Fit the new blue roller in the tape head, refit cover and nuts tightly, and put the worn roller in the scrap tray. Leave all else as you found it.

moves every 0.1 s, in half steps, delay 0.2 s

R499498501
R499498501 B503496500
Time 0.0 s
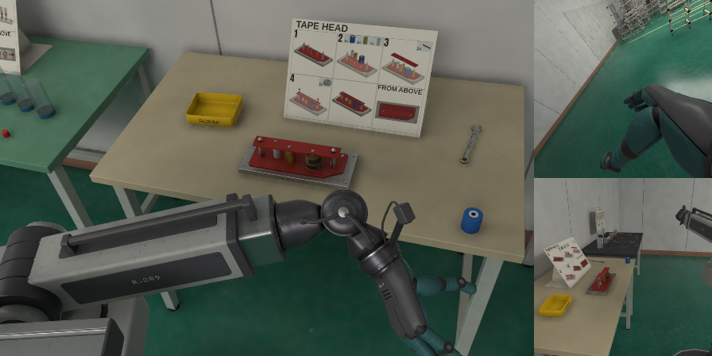C545 R553670346590542484474521406093t515490622i521603619m504605623r487605619l472601598e490651380

B510485500
B519472499
B526463499
B529458499
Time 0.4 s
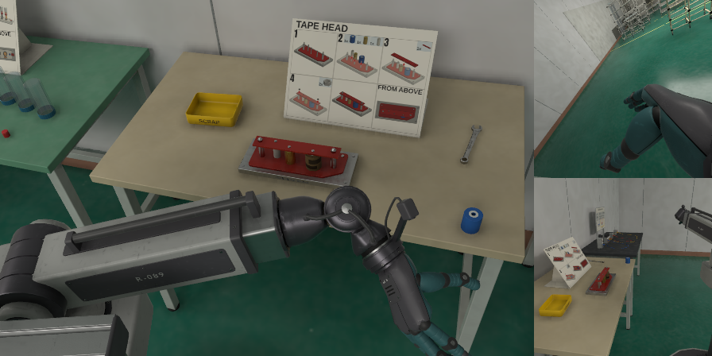C545 R556669348590541484474521406093t515490622i521603619m504605623r487605619l472602598e492651382

B529459500
B524466500
B516478500
hold
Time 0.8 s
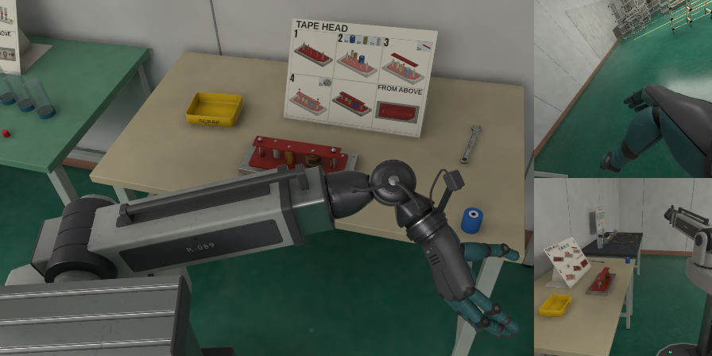C545 R575670361589542484473521406093t515490622i521603619m504605623r487605619l472602598e509651394

hold
hold
hold
hold
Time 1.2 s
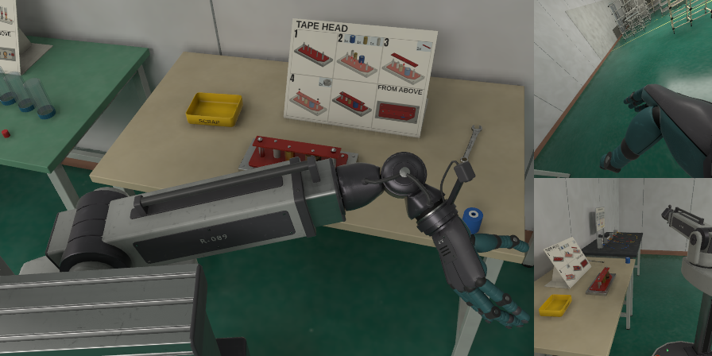C545 R577669363590542484473521406093t515490622i521603619m504605623r487605619l472602598e514651397

hold
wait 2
Rm500498500
Ri498500500m500480500r500490503l500497501
Ri496500500m500457492r500466500l501481506
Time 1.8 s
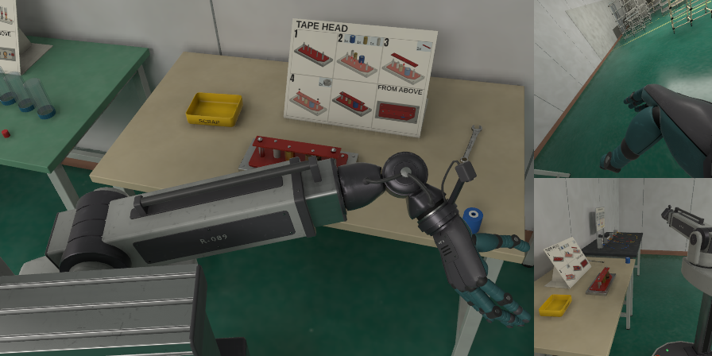C545 R578670363589542484473521406093t515490622i521603619m504605623r487605619l472602598e514651398

Ri495500500m502441473r502438482l505453501
Rm502454468r503441465l509439479
Rm502476477r504461459l509452470
Ri499500500m501492490l506476472
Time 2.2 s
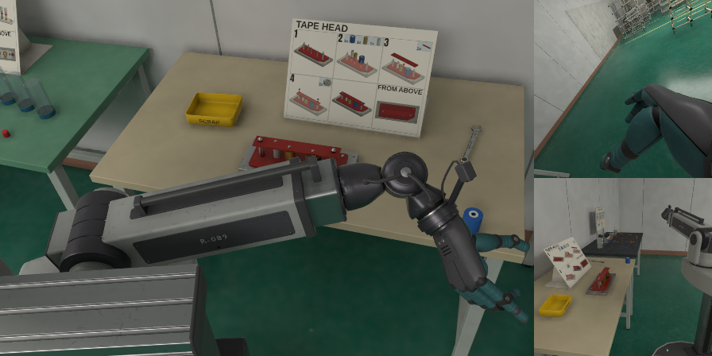C545 R578670363589542484473521406073t515490622i517603619m504553609r487557614l474569604e514651398

Rm500496493l503493486
Rt500501500r500499495l502498493
R503506517499494504500t500504500i500496501
R508516537496486513500t500508500i500493502
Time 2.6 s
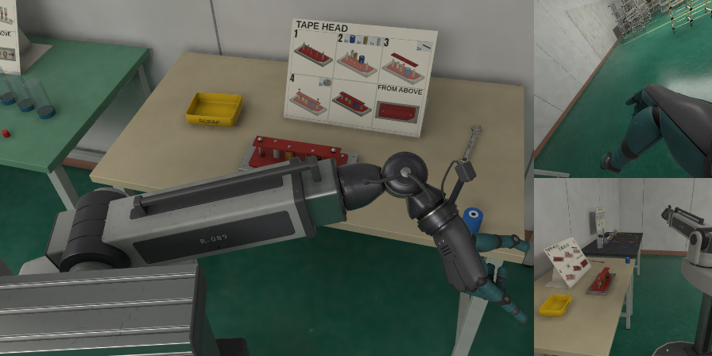C545 R578670363589542484473521406065t515490622i516603619m506537589r491532579l481532573e514651398

R511530562493474524500t500510500i500491503
R513542585491464531500t500510499i500492502
R513546596491458534500t500510495i499492500
R510546602488454534500t500511488i499491493
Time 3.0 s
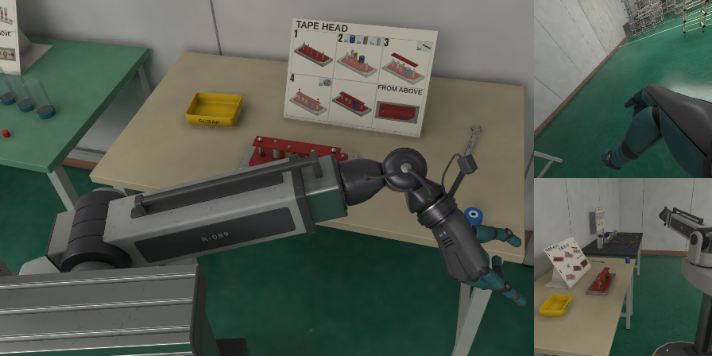C545 R580675373585552494484514402052t515499622i516596621m506537587r491532578l481532571e515652401

R504544605487452532500t500510487i500490488
R500544609487450532500t501510489i501490485
R494544609487448530500t501509493i502490489
R490542605487448527500t502510495i502490494
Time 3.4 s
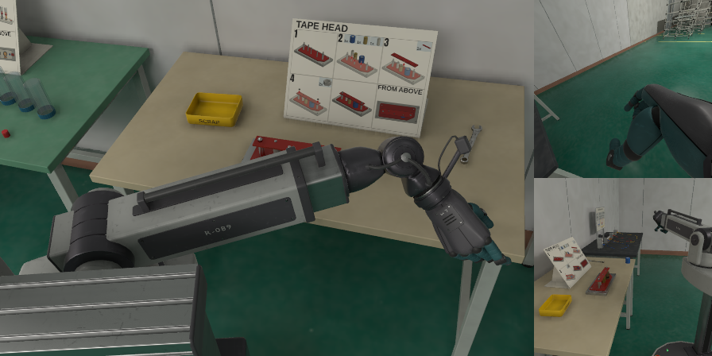C545 R582686395568572514514505401033t515512610i515583613m506537587r491532578l481532571e516654410

R485538602488448525500t501510497i501490498
R482536602487448524500t501511499i501490500
R479536602486446522500t500502499i500498499m500500499
R475536606487444521500t500497500i500499500
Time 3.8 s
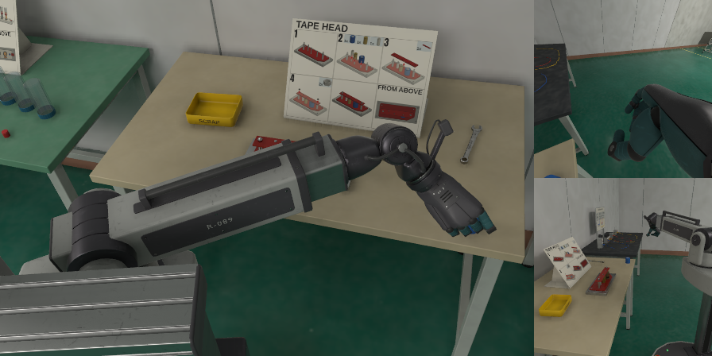C545 R579695417545585527549502413015t517524604i517571605m506537587r491532578l481532571e516657419

R470534604487444518500t500498500i500498500
R466530600487444515500t500502500i500496500
R464528594489444514500t500504500
R462528593489444511500t500505500m500500501
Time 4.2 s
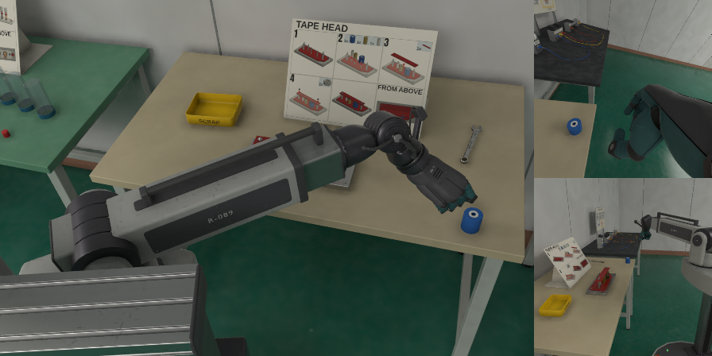C545 R573704439520593530578503438012t517525604i517568605m506536586r491532578l481532571e516659429

R459528593489444508500t500505498i501494497m500499499r500499498l501500499
R455526594489442508500t500498500i500499500m501500500r500499500
R452524591490442507500t501500500m500500501l501500500
R452522589491442506500t500499501
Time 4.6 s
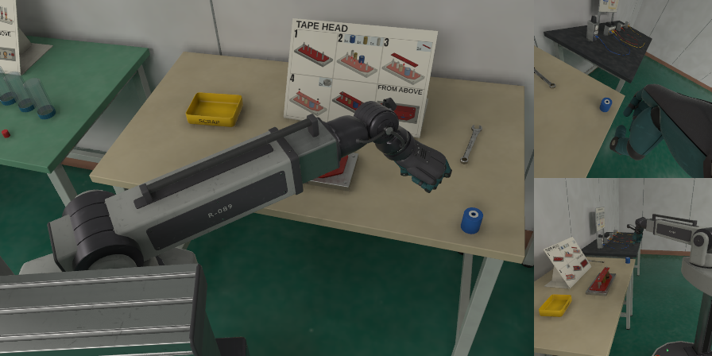C545 R563711461499597524598506479004t517531603i518563604m506536586r491531577l481532570e513663441

R449520586491442503500t500502500
R447520586493440501500
R444520586493440499500
R444518583494440497500
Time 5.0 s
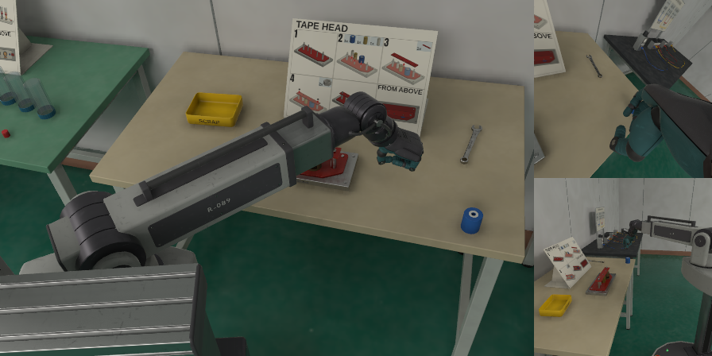C545 R554715477490598515598508516005t518530604i518565605m506536587r491531578l482532570e511665448

R444518580496442496500
R445516576496444496500
R441514574497444494500
R440514573500442492500
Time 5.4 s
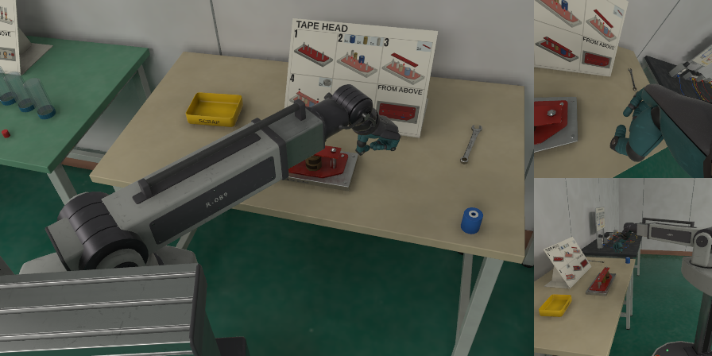C545 R543719494489599504583507555005t518531604i518565605m506536587r491531578l482532570e507668458

R438514574502442490500
R438514574503444489500
R447510560503454492500
R464506541503468494500
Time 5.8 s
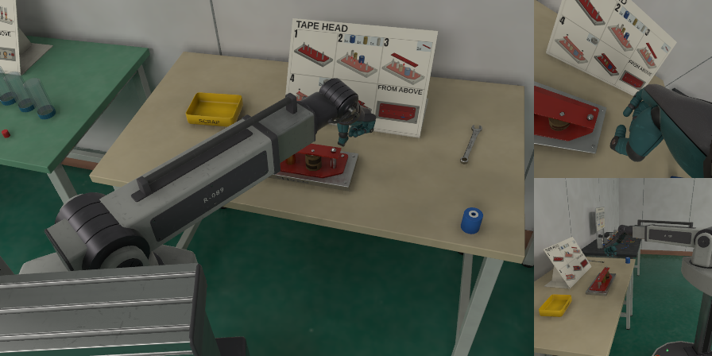C545 R529723511496600499549503587005t518531604i518565605m506536587r491531578l482532570e501672469

R478504524503480497500
R489502514503490497500
hold
hold
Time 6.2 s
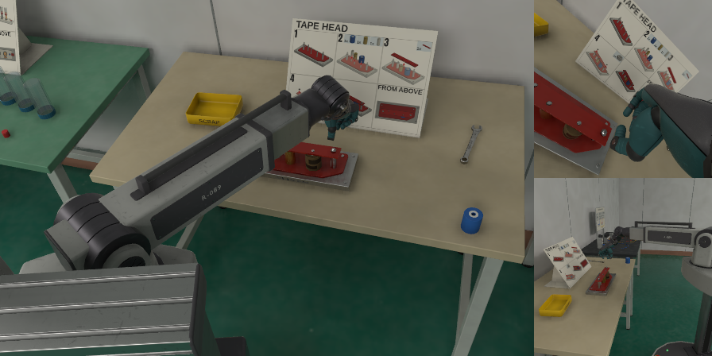C545 R524724517500600500534500594005t518531604i518565605m506536587r491531578l482532570e499673473

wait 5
R499500504
hold
hold
R496506499499538501500
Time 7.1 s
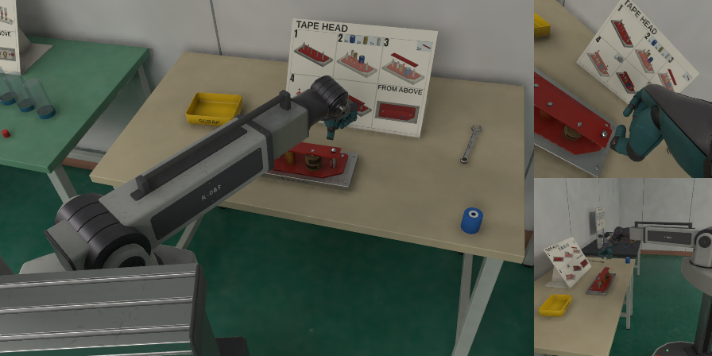C545 R523724517500600500534500594005t518531604i518565605m506536587r491531578l482532570e499673473

R493510493499576501500
R492510494500590500500
R494510497499592499500
R497512500499592499500
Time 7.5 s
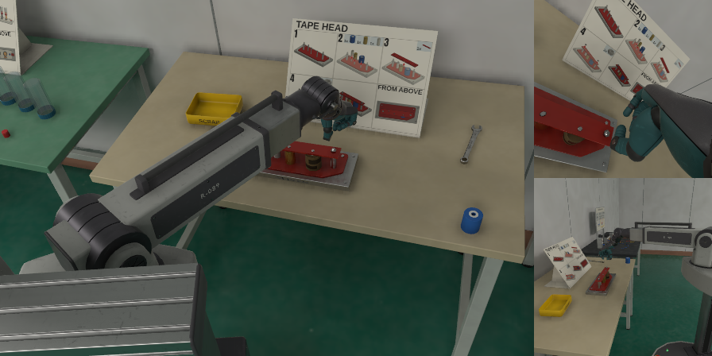C545 R523725516499600500557501582005t518531604i518565605m506536587r491531578l482532570e493674474

R499512501499592499500
R499512501499594499500
R499510501499594499500
R499510501499594499500
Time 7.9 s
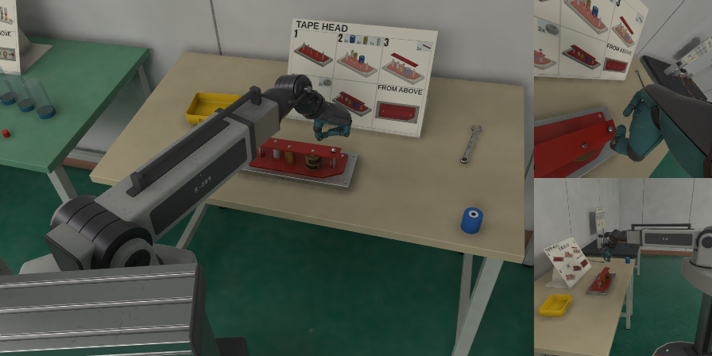C545 R522727516498600501596501529005t518531604i518565605m506536587r491531578l482532570e482676484

R499510501497594500500
R500512503497592500500
R500512503497592500500
R500512503497592500500
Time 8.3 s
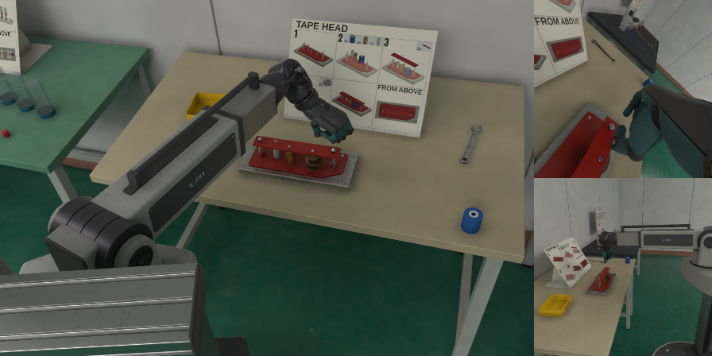C545 R522729516499600503592502462005t518531604i518565605m506536587r491531578l482532570e482677500

R500514503499592499500
R499522501500582500500
R499530501499568501500
R500536500499540501500
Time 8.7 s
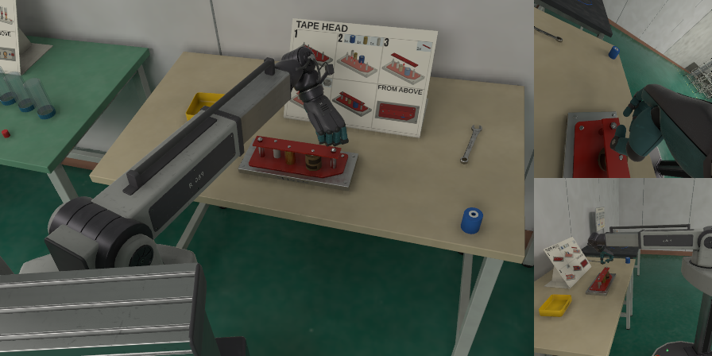C545 R522732516502600503548502412005t518531604i518565605m506536587r491531578l482532570e491680515

R501538501
R500526500
R499510501
R499502501
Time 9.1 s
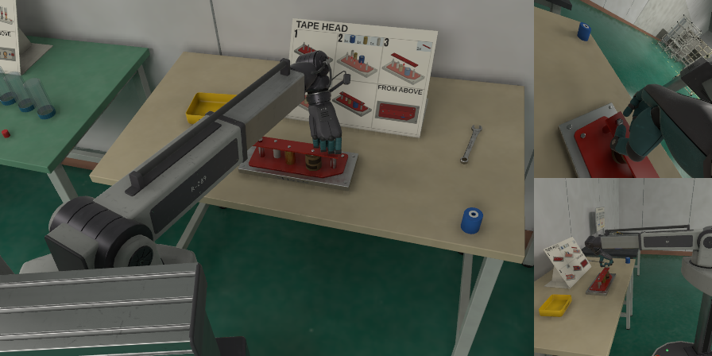C545 R522739516503600503518502402005t518531604i518565605m506536587r491531578l482532570e498686520

hold
hold
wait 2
R500502500499498501500t500503500i501497499
R499502499499494501500t500504500i501495499
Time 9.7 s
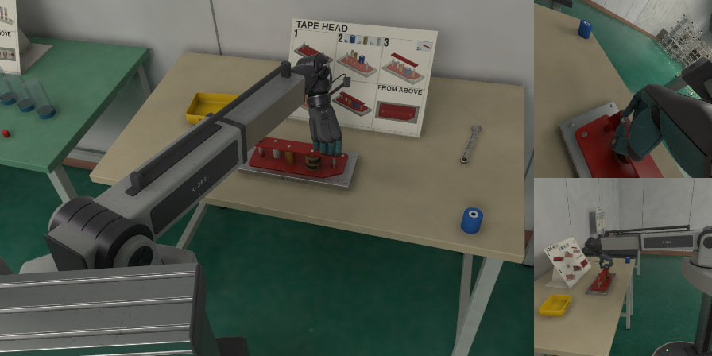C545 R522741516502600503519502402005t518531604i518565605m506536587r491531578l482532570e498687520

Rt500504500
Rt500503500i500496499
Ri500496499
Rt500502500i499500500
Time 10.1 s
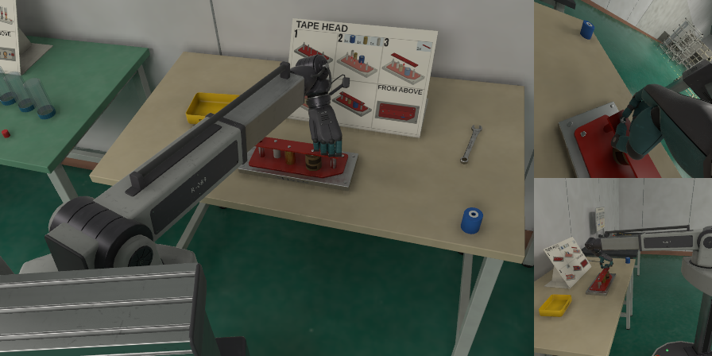C545 R522741515502600502521502402000t518534604i519561604m506536587r491531578l482532570e498688520

R500500500500498500500t500499499i500499499m500500499
R500502500500494500500t501502498i501496498m500499497r500500497l501500499
R500502500497480500500m500499496r500499496l501500497
R501500501497462500500t500503499m500498496
R503500500499430501500t500503499m500499496r500499496l501500497
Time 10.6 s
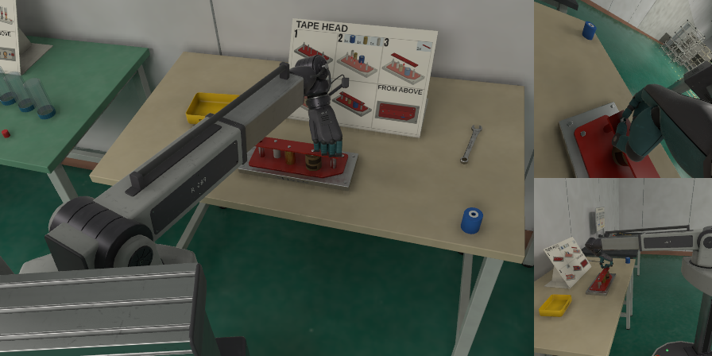C545 R522741515501600501528501404000t518535603i519559603m506535585r491531577l482532569e496688519

R501502499497402503500i500497499r500499496
R503502497499388501500i500497499m501500497l501500498
R504502499500384500500t500504498i500496499m501499497r500500497l501500498
R504504499501384499500t500505497m500499497r500500497l501500498
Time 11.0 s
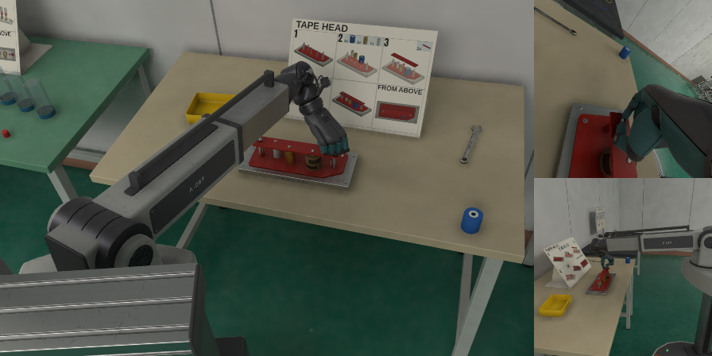C545 R522741515499600500573500432000t518536604i519558602m506534581r491530573l482532566e488688512

R506504500503384500500i501495498m500499497r500500496l501500498
R504504501503386500500t501506496m500499497l501500498
R504504501503386500500t501507495i501494497m500499497r500500496l501500498
R504504504503390500500
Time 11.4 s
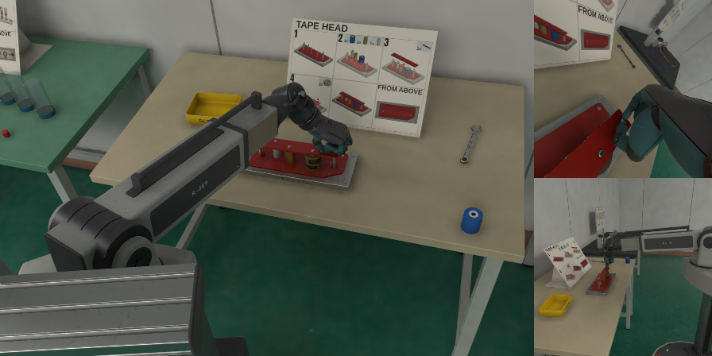C545 R523740515499600499599501510000t518536605i519557603m507533578r492530570l482531563e481687491

R504504504503398500500t500508494m500500497r500500496l501500498
R504504504503398500500t501509494i502493497m500500497r500500496l501500498
R503504506501396501500i502492496m500500497r500500496l501500498
R504504507503394503500
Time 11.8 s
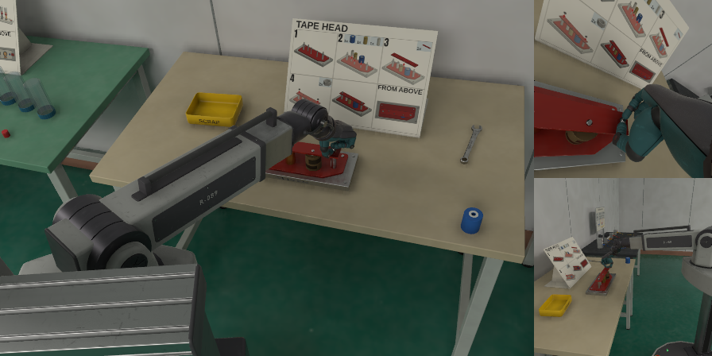C545 R523740515500600499563501578000t518536605i519557602m507533574r492529567l482531560e490686475

R501504507503390503500t501509493i500492496m500500498r500500497l501500499
R500502508501384501500
R500502508501384501500
R500504508503384503500
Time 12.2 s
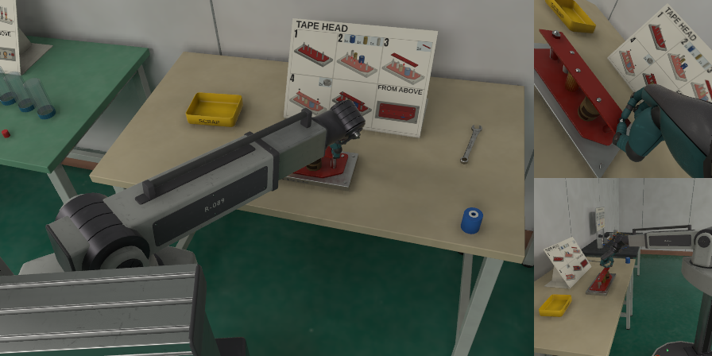C545 R524740515501600499489501599000t518536605i520557602m507533572r492529565l483531558e508687472

R497504508501384504500
R497502508500386500500
R496502507501384499500
R496502504503384494500
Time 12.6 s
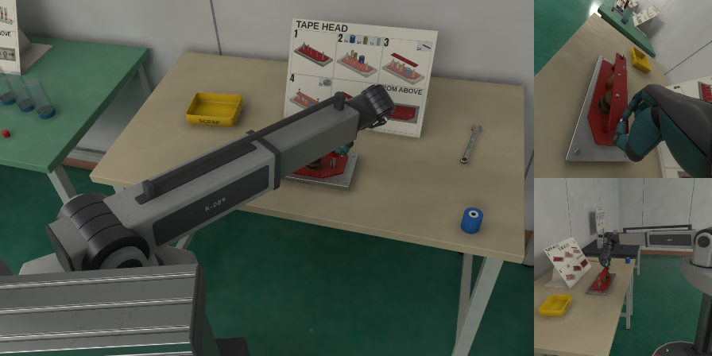C545 R523740516501600500418501557000t519536605i519557603m507533571r492529564l483531557e527687485

R494502503503384492500
R494502503501410493500
R497502503500456497500
hold
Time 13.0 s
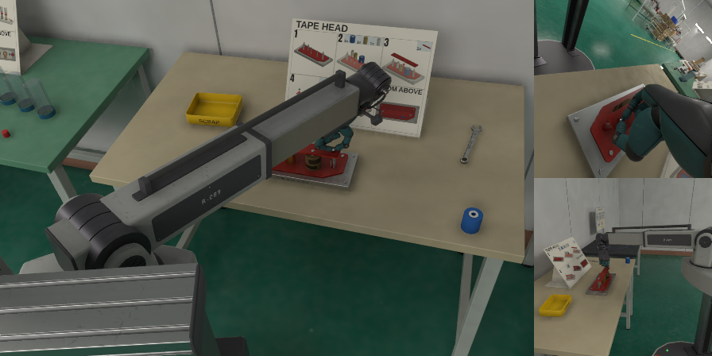C545 R522740516505600505403506478000t519536605i519557602m507533571r492529564l483531557e529686504

hold
Rt499507494i501494497m500500499l501500500
R500502503500502500500t500503498i501498499r500500499l501500500
R500502503499506501500t500499500i500501500m500500501r500500501l500500501
R500500503499510501500m500500501r500500501l500500501
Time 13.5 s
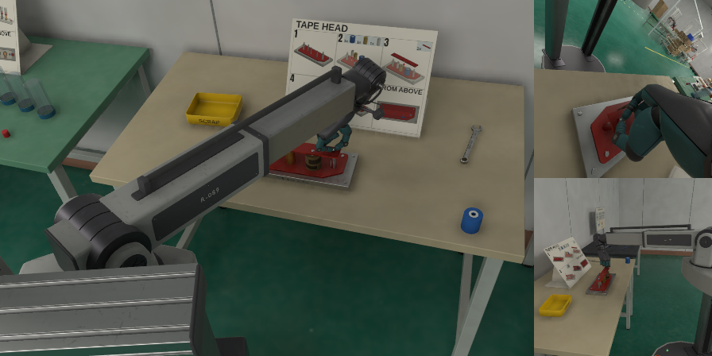C545 R522740516505600506406507467000t519536605i519557602m507533571r492529564l483531557e527686508

R500498503499522501500t500498500r499500500
R500494503499538504500t500498500i499502501r500500499
R501492501496568507500t500496500i499503501
R504492501494596508500t500496500i499506502m500501503r500500503l500500504
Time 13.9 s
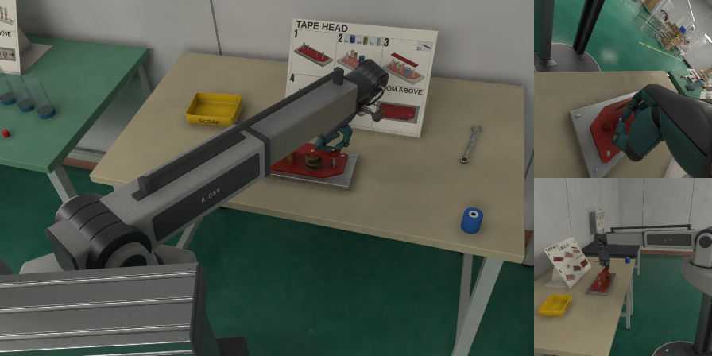C545 R522740517504600504401505484000t519534604i519558602m507533571r492529565l482531558e529686505

R503496500496610507500t499497500m500502510r499499506
R503498500499614504500m500501507r499501509l500501509
R501500499500614500500m500500508l500500505
R501500499500614500500m499502507r500502505l501500506
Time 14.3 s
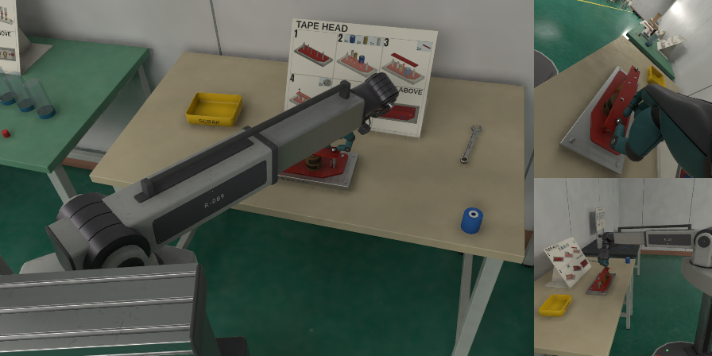C545 R523739517501600499412501547003t518531604i518564604m507534577r492528569l482531561e531686494

R500500497501612499500m499502507r500501503l500500504
R501500496501612499500m500501503r500501503l500501504
R499500496500612497500m500501502
R499500496500612497500l500501502
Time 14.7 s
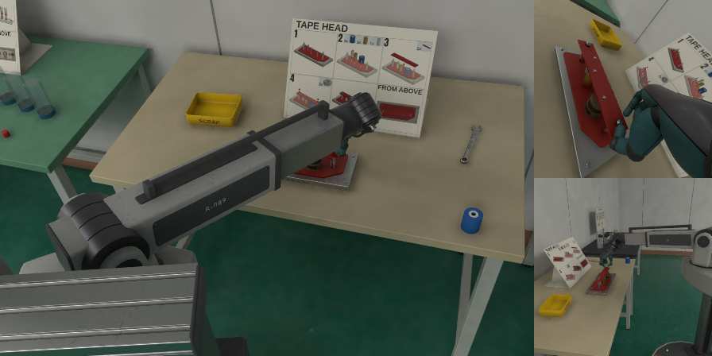C545 R524739516499600499475501597005t518530604i518564604m506535585r492530576l482531568e518686476

R496500499500610497500
R497500500499606496500
R497500500499602496500
R497500500499602496500
